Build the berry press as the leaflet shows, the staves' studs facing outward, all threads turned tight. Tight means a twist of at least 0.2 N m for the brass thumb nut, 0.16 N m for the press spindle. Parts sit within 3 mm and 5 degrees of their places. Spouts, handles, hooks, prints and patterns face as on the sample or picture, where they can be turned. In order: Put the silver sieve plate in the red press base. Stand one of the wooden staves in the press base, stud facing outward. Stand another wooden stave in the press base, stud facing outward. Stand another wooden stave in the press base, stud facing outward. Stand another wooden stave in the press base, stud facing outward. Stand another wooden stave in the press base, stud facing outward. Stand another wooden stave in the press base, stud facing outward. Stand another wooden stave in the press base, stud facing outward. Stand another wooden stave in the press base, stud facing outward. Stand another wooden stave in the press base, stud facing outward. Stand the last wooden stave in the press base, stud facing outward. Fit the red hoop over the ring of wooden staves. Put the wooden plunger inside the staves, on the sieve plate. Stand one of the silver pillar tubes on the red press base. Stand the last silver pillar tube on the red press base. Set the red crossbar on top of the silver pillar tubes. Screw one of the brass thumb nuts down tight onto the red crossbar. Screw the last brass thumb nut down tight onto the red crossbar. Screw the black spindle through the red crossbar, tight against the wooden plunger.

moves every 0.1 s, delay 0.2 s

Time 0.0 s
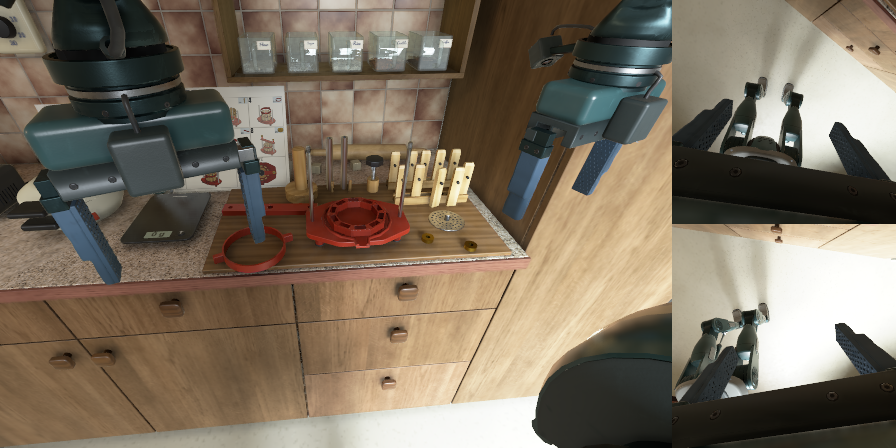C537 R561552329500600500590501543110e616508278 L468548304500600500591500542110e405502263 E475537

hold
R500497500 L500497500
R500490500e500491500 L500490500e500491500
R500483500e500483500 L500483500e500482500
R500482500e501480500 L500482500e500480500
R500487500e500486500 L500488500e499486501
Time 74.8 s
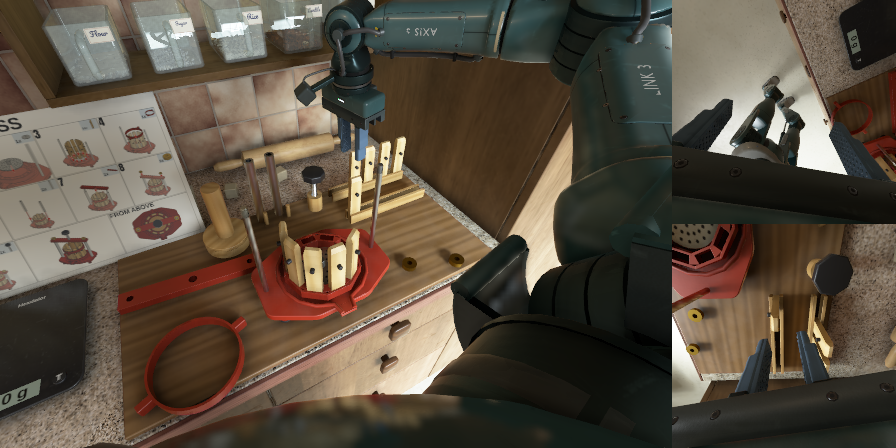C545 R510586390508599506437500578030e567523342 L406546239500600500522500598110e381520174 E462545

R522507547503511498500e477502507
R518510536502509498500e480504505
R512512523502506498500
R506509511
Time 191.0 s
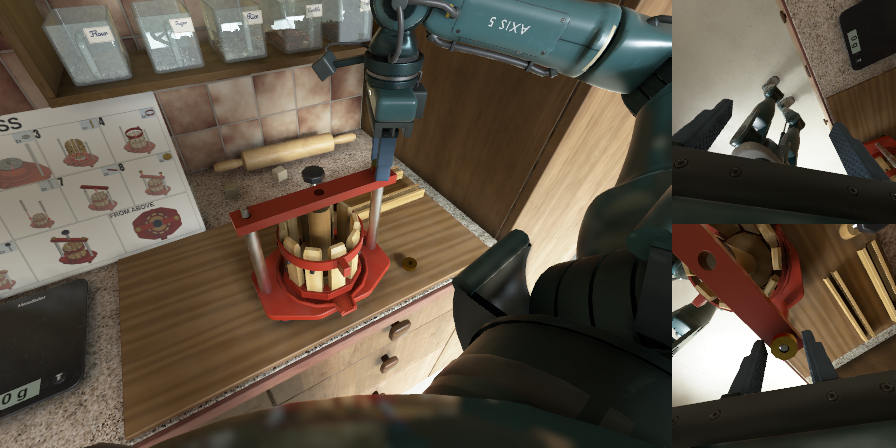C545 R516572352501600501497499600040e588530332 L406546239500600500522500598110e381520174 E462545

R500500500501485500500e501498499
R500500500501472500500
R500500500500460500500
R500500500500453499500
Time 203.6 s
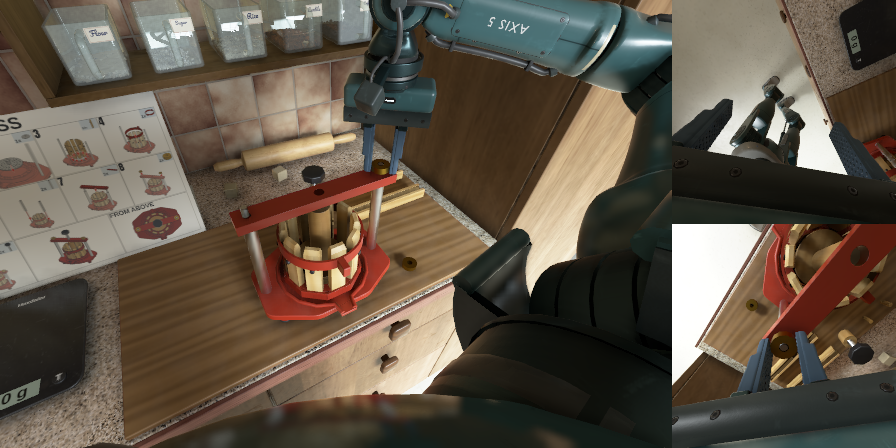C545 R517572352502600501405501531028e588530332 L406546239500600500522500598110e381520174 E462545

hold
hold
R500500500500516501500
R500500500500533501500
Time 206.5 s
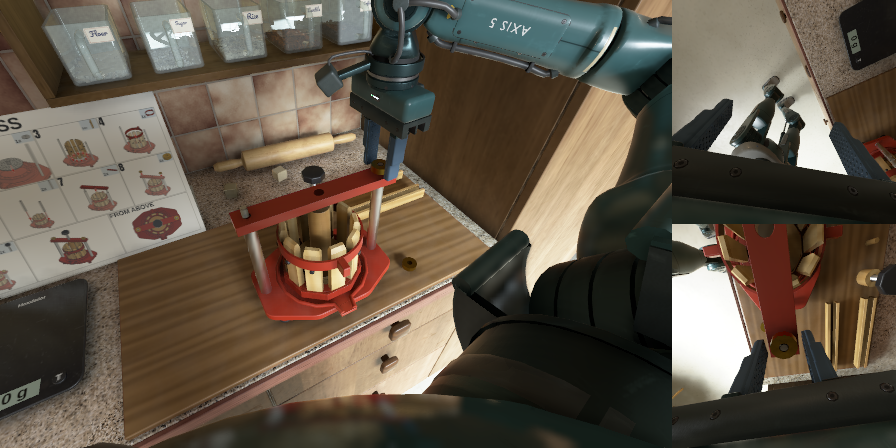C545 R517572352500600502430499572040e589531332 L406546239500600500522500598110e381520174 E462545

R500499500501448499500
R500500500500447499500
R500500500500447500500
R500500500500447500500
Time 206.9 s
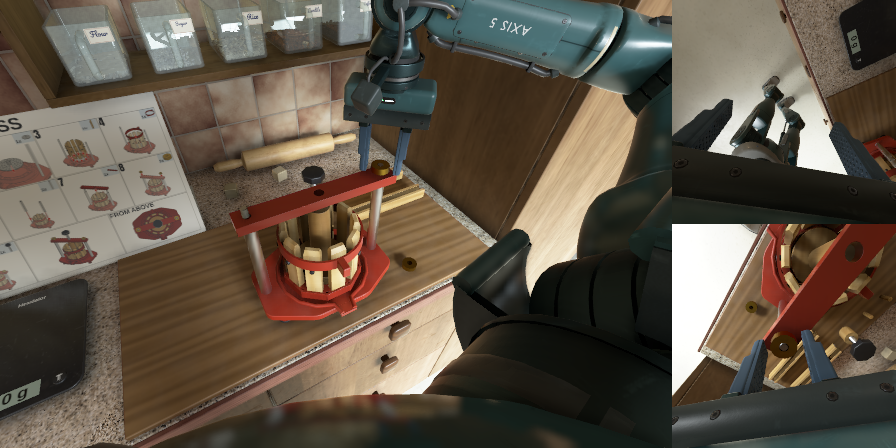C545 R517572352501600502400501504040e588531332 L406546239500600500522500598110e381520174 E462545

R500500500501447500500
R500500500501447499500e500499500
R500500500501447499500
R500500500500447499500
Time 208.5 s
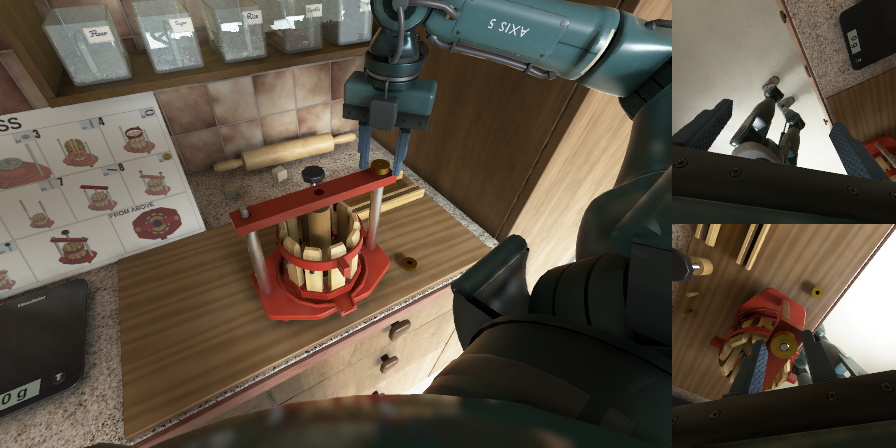C545 R517572352500600502599500488040e589532332 L406546239500600500522500598110e381520174 E462545

R500500500500486500500
hold
hold
R500500500500500500495
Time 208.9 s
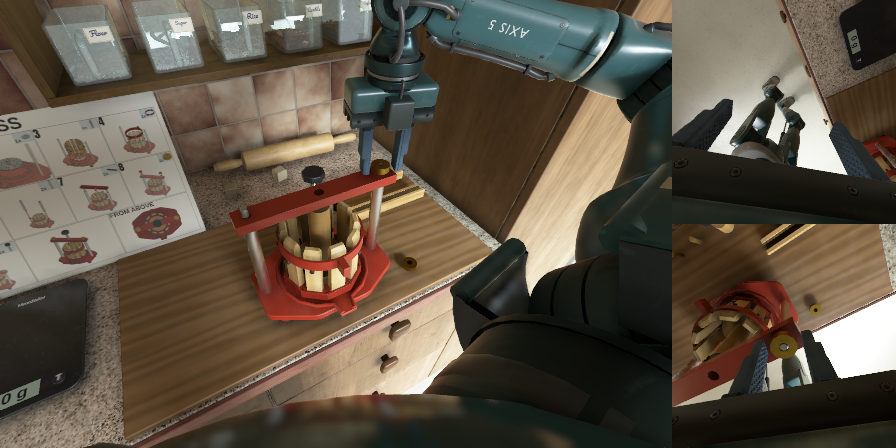C545 R517572352500600501597499523040e588532332 L406546239500600500522500598110e381520174 E462545

hold
R500500500500501500495
hold
R500500500500500500495
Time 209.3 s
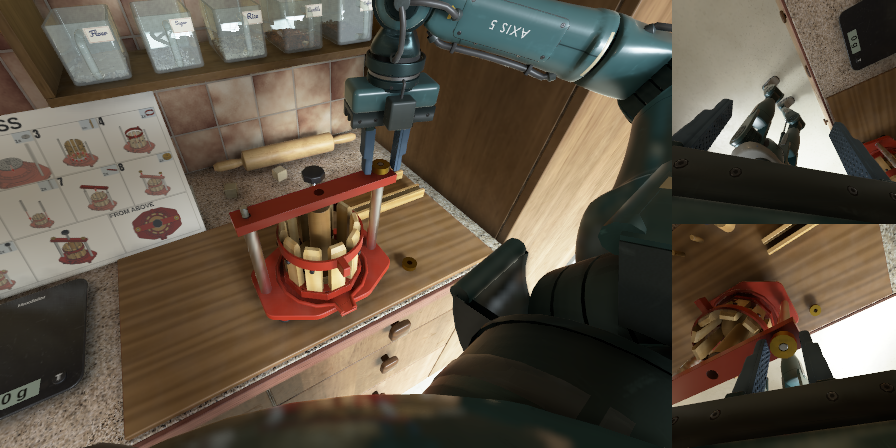C545 R517572352500600501597500523031e588532332 L406546239500600500522500598110e381520174 E462545

hold
R500500500500500500495
hold
hold
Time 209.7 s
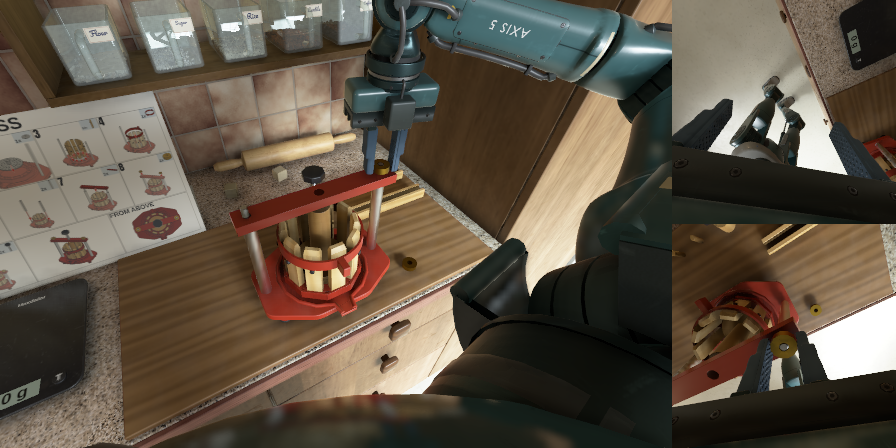C545 R516572352500600501597500523027e588532332 L406546239500600500522500598110e381520174 E462545

hold
R500500500500508500500
R500500500500522500500
R500500500500537500500e499497500
R500500500499548500500
R500500500499554501500
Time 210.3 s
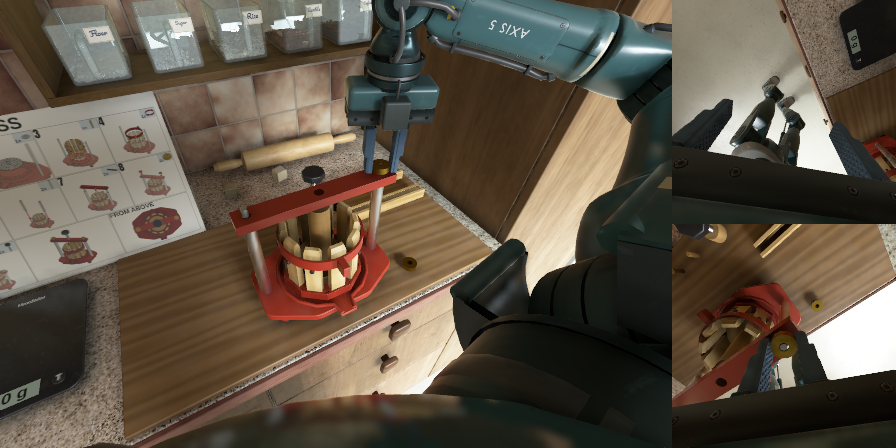C545 R516572352500600502600500494027e588532332 L406546239500600500522500598110e381520174 E462545

R500500500499556501500
R500500500499552501500
R500500500500545501500e500497499
R500500500500531500500
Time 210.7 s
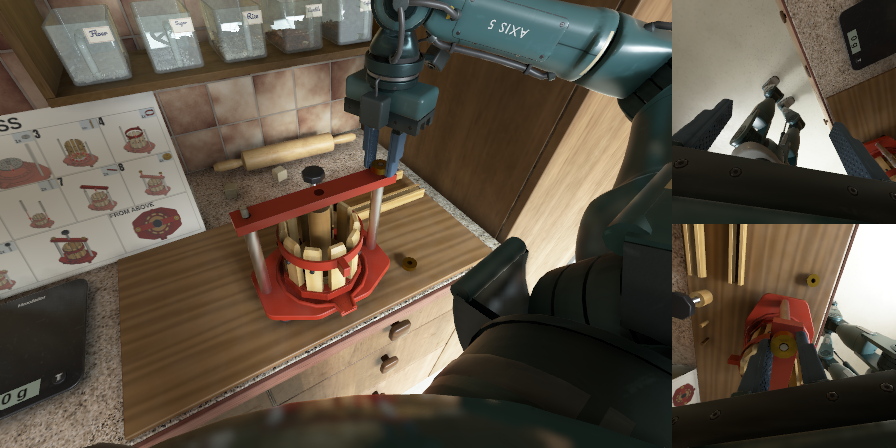C545 R516572352500600501567501426027e588532332 L406546239500600500522500598110e381520174 E462545

R500500500500515500500
hold
hold
R500500500500513500500
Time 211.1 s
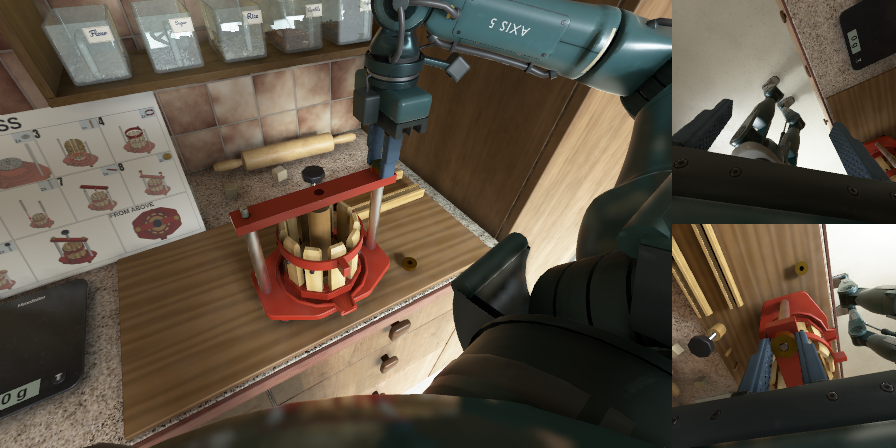C545 R516572352501600502543501410027e588531332 L406546239500600500522500598110e381520174 E462545

R500500500500528500500
R500500500499541501500
R500500500499548501500
R500500500499552501500
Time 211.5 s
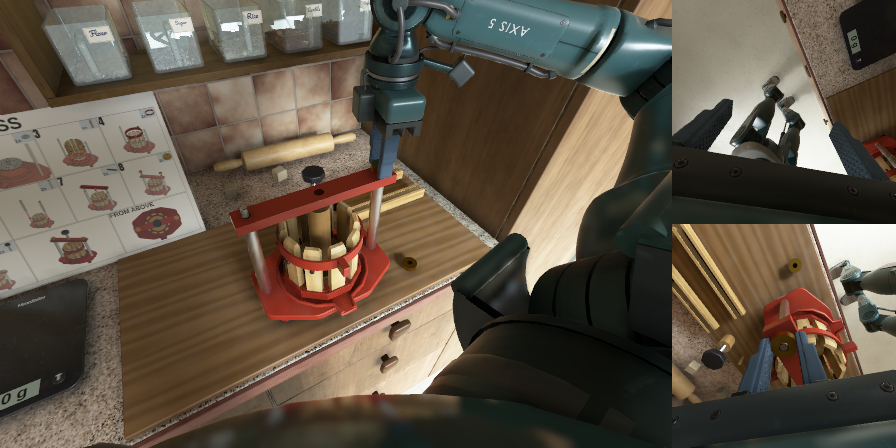C545 R516572352501600502510502400027e588531332 L406546239500600500522500598110e381520174 E462545

R500500500499553501500e500496499
R500500500499553501500
R500500500499553501500
R500500500499553501500
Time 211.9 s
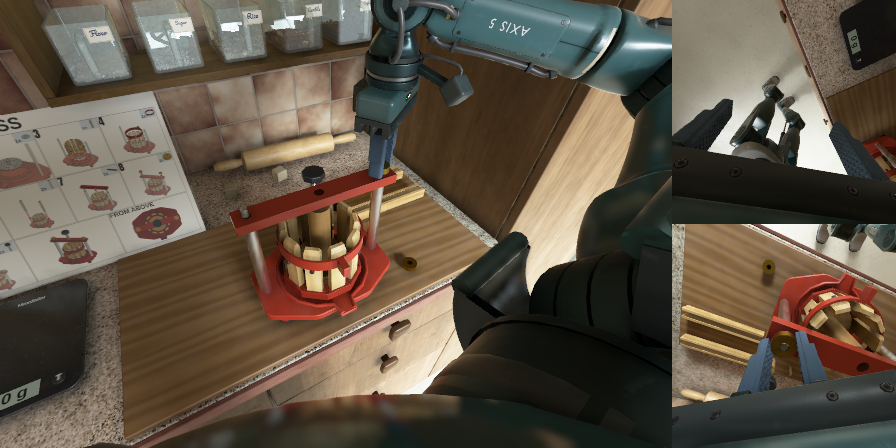C545 R517572353501600502439502421027e588530332 L406546239500600500522500598110e381520174 E462545

R500500500499552501500
R500500500499545501500
R500500500499536501500
R500500500500522501500
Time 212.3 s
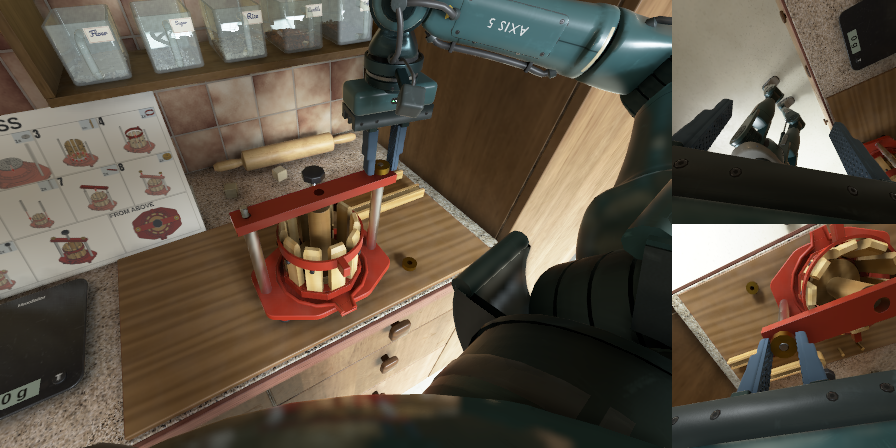C545 R517572352501600501402502481027e588531332 L406546239500600500522500598110e381520174 E462545

hold
hold
hold
R500500500500502501518
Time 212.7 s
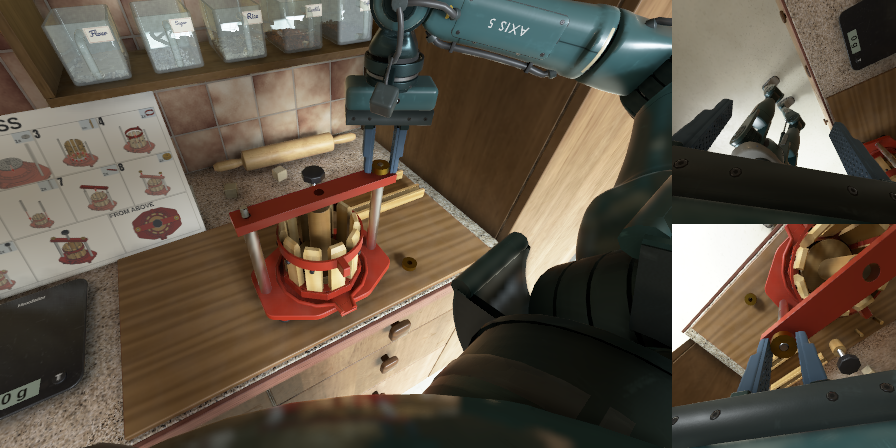C545 R517572352501600501400501499027e588531332 L406546239500600500522500598110e381520174 E462545

hold
hold
R500500500500500500500
hold
hold
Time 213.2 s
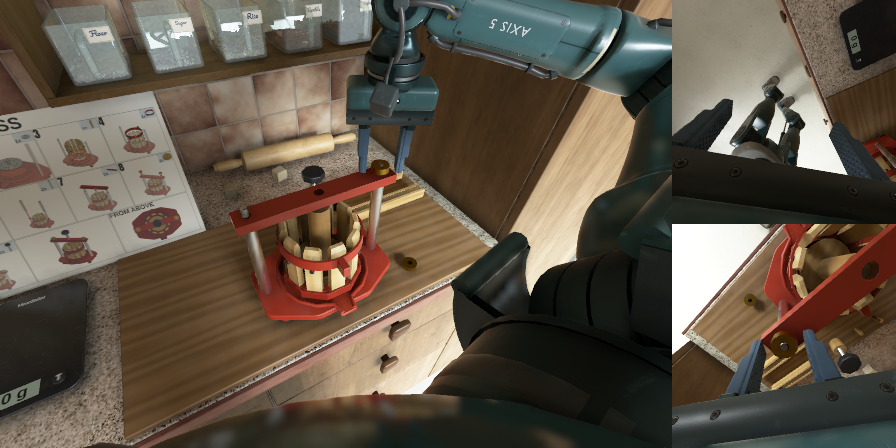C545 R517572352500600501400500500045e588531332 L406546239500600500522500598110e381520174 E462545

R500500500500493500500
R500500500500480500500
R500500500500466499500e500498500
R500501500501455499500
R500500500501450500500
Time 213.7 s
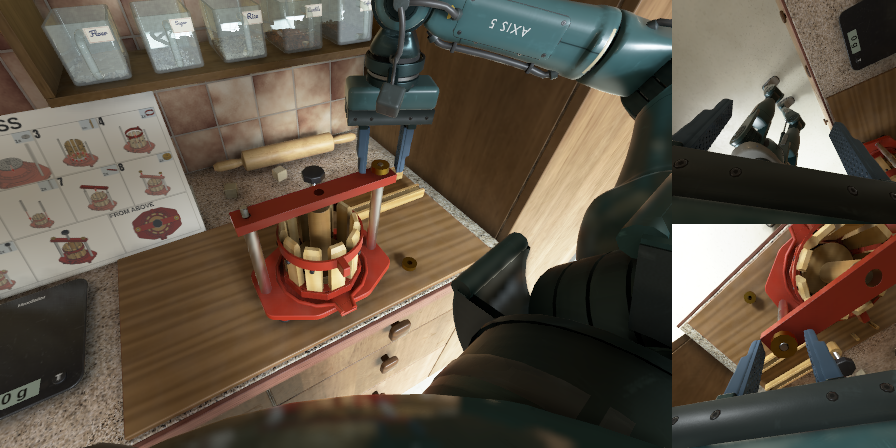C545 R517572352500600501402501481045e588531332 L406546239500600500522500598110e381520174 E462545

R500500500500448500500
R500500500500448499500
R500500500501448499500e500499500
R500500500501448500500
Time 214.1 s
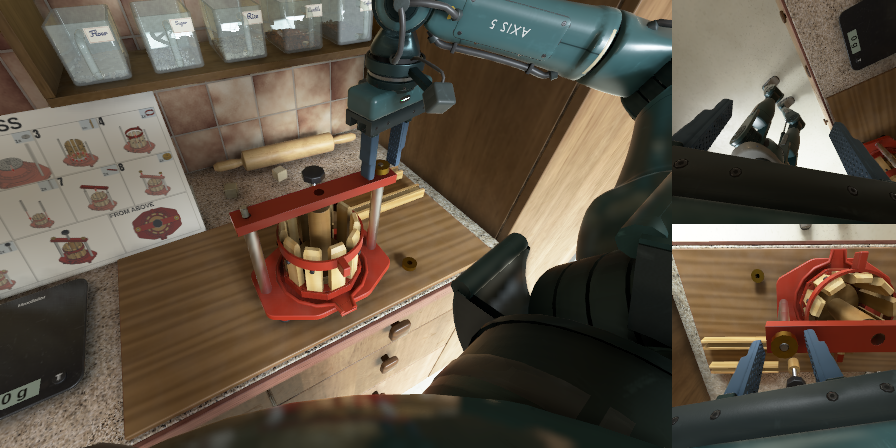C545 R517572353500600501438501421045e588531332 L406546239500600500522500598110e381520174 E462545

R500500500500448500500
R500500500500448499500
R500500500501448499500e499498500
R500500500501448500500
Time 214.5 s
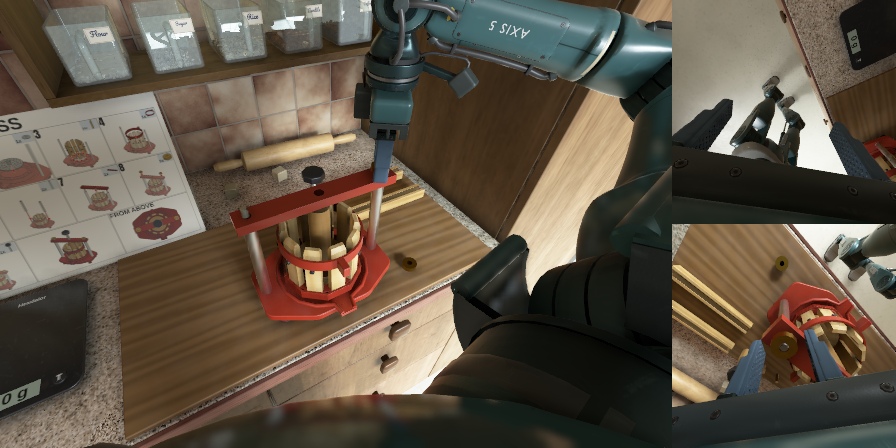C545 R516572352500600501509501400045e588532332 L406546239500600500522500598110e381520174 E462545

R500500500500447500500
R500500500500452499500
R500500500501459499500
R500500500500471500500
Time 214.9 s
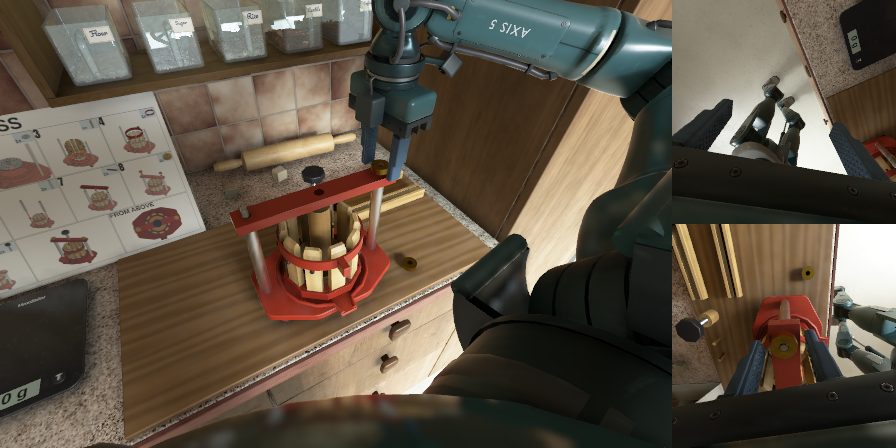C545 R517572353500600501575500434045e588532332 L406546239500600500522500598110e381520174 E462545

R500500500500486500500
hold
hold
R500487499500500500500
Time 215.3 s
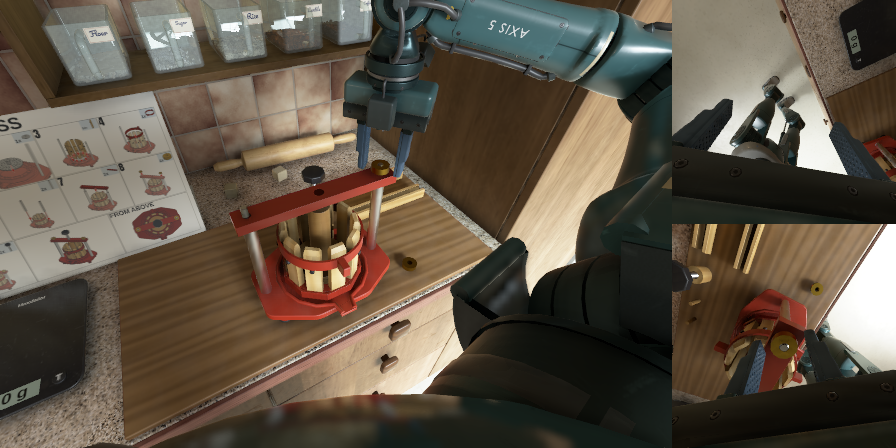C545 R516572352500600501593500463045e588532332 L406546239500600500522500598110e381520174 E462545

R501475498500499500503
R504477492502493499500
R507489485504486499500
R510496483506482499500
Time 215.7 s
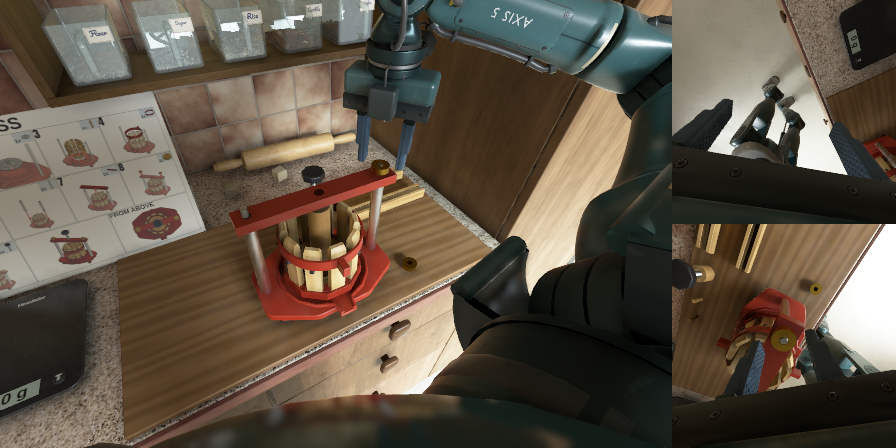C545 R517565352500600502593500464048e588530333 L406546239500600500522500598110e381520174 E462545

R512498485506482499500
R513500488506482499500
R513501491506481499500
R514503494506481500500
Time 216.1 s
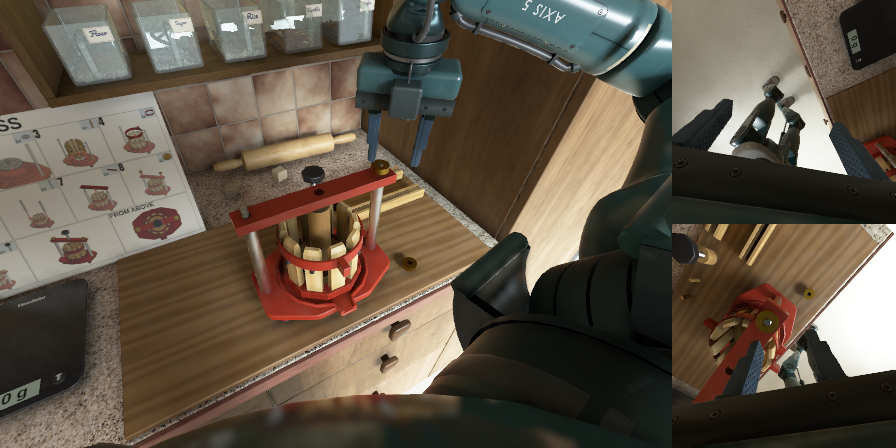C545 R521563345501599510599500489048e593533329 L406546239500600500522500598110e381520174 E462545

R515508497506482500500
R517522501506482500500
R518536504505482501500
R517545506505483501500e526528464
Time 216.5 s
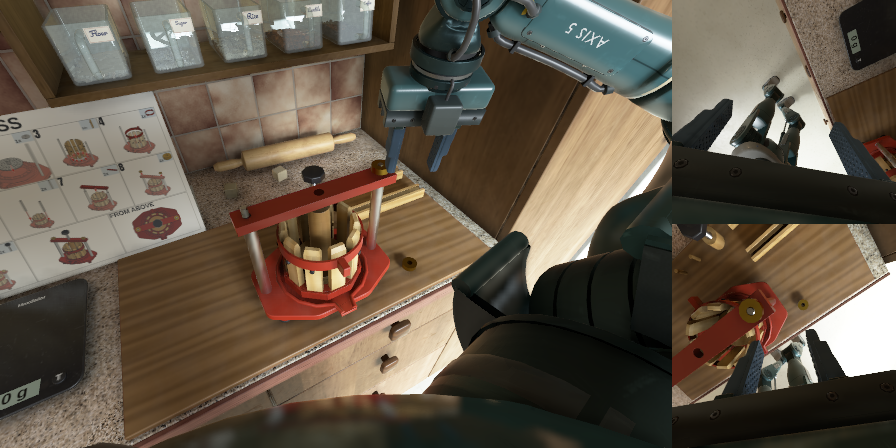C545 R527566343497598519599500516048e601539321 L406546239500600500522500598110e381520174 E462545

R516549507505485501500e521526465
R510552505504489501500e516518470
R506555503502494500500e511508479
R503554502e506501489
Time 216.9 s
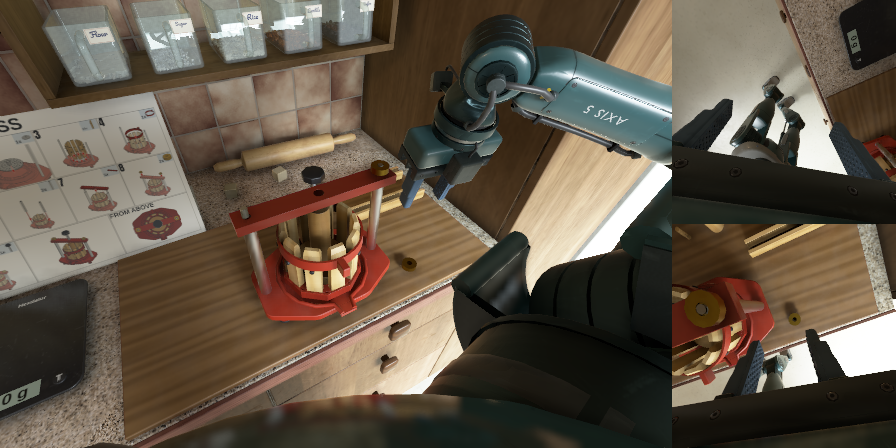C545 R534585346490597524592500539048e610549307 L406546239500600500522500598110e381520174 E462545

R502552501500499500500e503497496
R501542500e501498500
R500529500
R500515500
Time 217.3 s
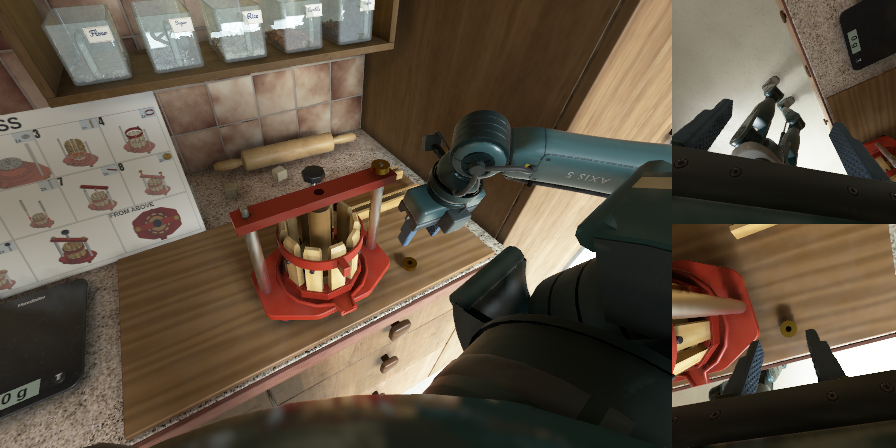C545 R535608346489596524590499543048e611549305 L406546239500600500522500598110e381520174 E462545

R500505500
hold
hold
R500507502
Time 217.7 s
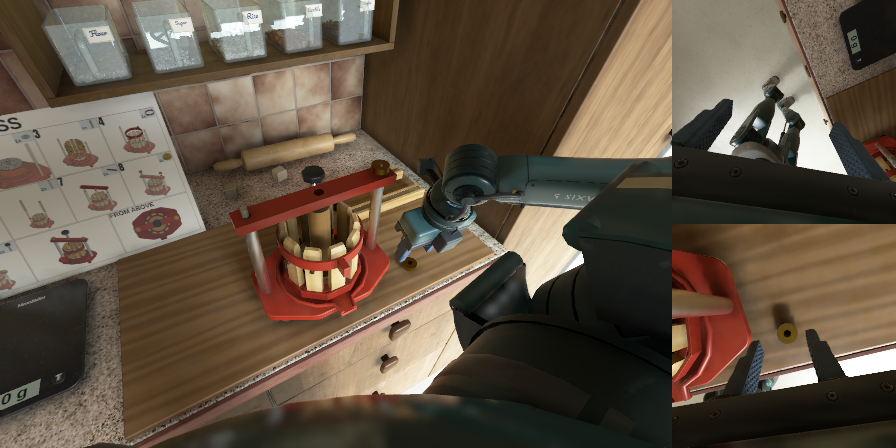C545 R535613346489596524590499543048e611548305 L406546239500600500522500598110e381520174 E462545

R500515503
R501519503e497492508
R501519502e496491509
R500517501e497493508
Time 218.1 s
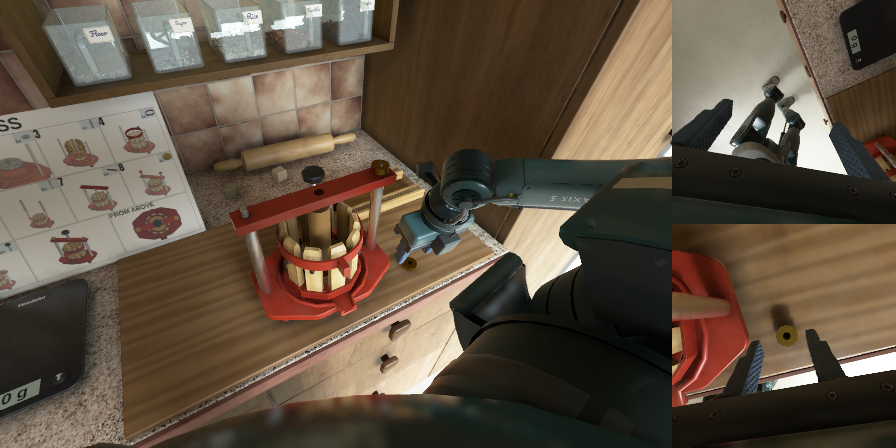C545 R535618347489596524590500543048e610546307 L406546239500600500522500598110e381520174 E462545

R500514500e497495507
R500508499
hold
hold
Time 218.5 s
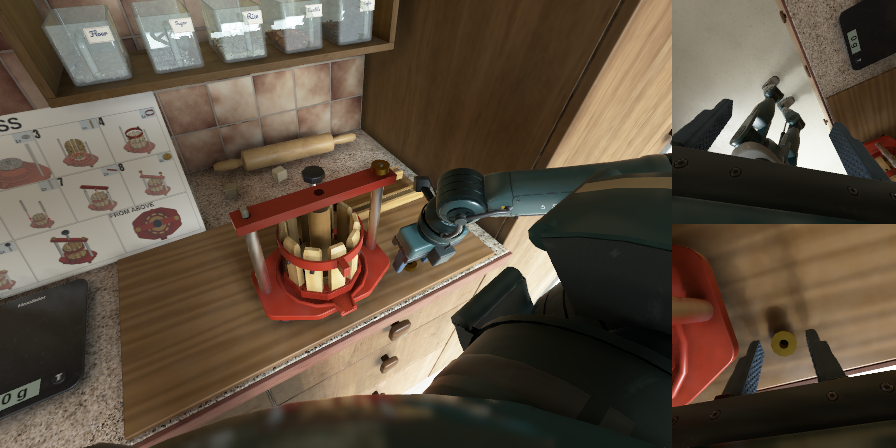C545 R536624347489596524590500543048e608544310 L406546239500600500522500598110e381520174 E462545

R500500500500500500494
hold
R500500500500500500494
R500500500500500500494
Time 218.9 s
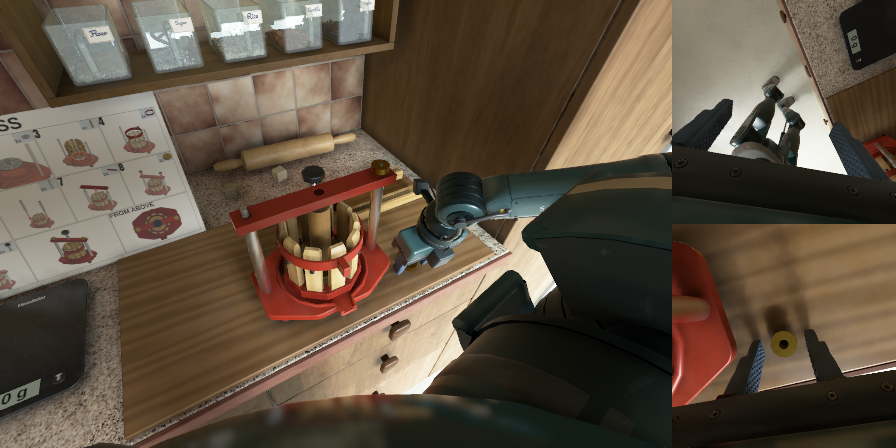C545 R535624347489596524590500543042e608544310 L406546239500600500522500598110e381520174 E462545

R500500500500500500494
R500500500500500500494
R500500500500500500494
R500500500500500500494
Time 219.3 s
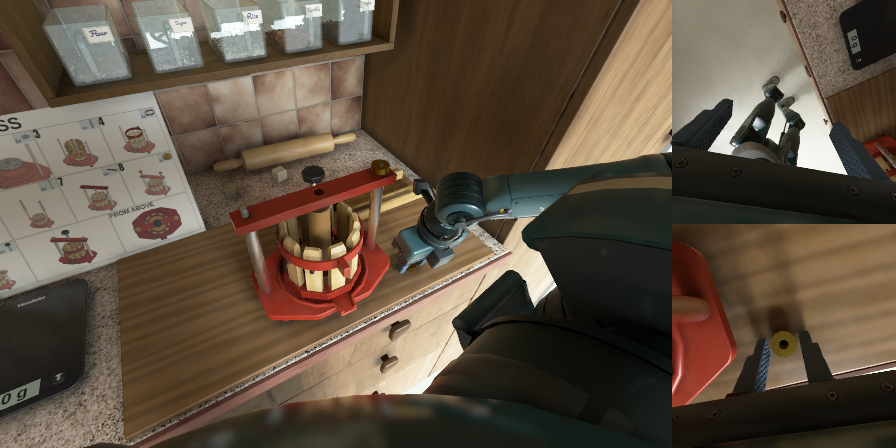C545 R535624347489596524590500543030e608544310 L406546239500600500522500598110e381520174 E462545

hold
hold
R500500500500500500494
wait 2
R500487500
R500474500
R500461500
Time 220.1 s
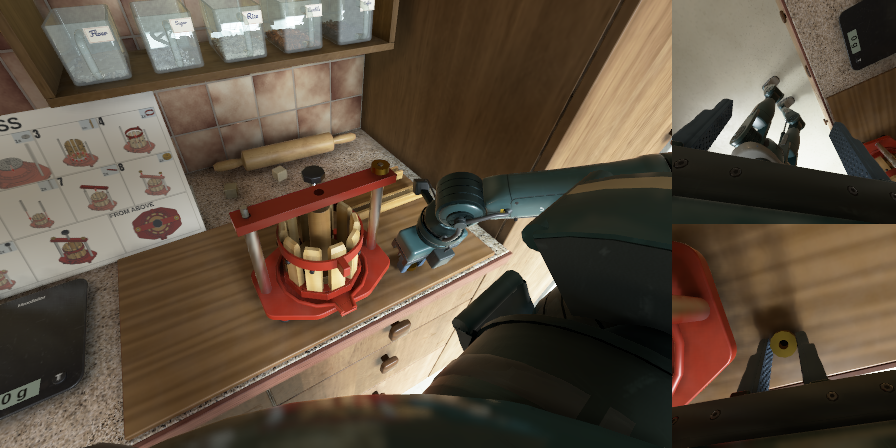C545 R536624347489596524590500543028e609544310 L406546239500600500522500598110e381520174 E462545

R500454500
R500449500
R499448500e502507496
R499447499
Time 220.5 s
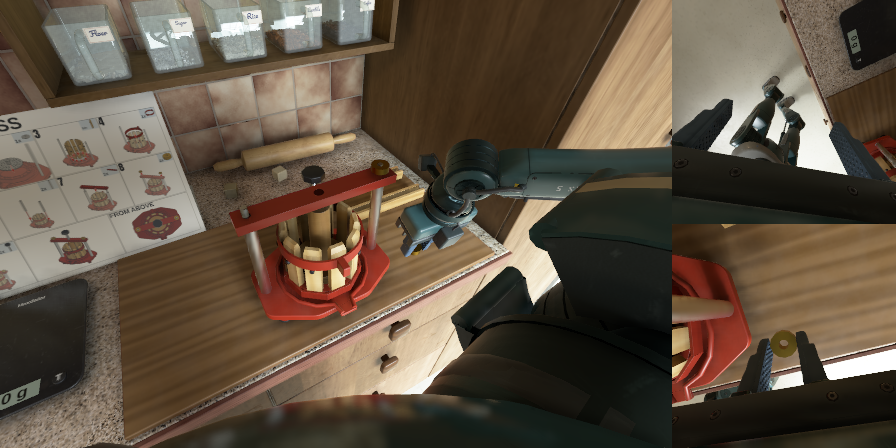C545 R536607347489596524590500543028e611545305 L406546239500600500522500598110e381520174 E462545

R497447499500499500500
R493448498500497500500
R487448497500496500500
R481450495500494500500
